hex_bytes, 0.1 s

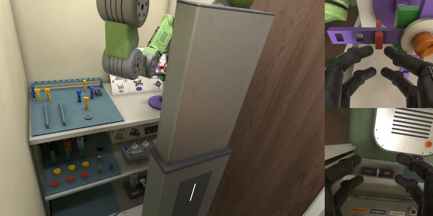R 177 804 938, 10 98 -18, -80 -3 -60, 50, tips 18 -33 147, 18 33 147, -18 33 147, -18 -33 147. L 124 377 1108, 29 94 16, -41 -3 91, 14, tips 19 14 146, 18 -16 147, -18 -11 145, -18 11 145. Base. Camera 1469, 6 49 87, 99 -13 0

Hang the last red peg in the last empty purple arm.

8008008008008008009A18008008008008008008008008008008008008008008007FD80D801DF88008008008008008008007F280680080E806800800800
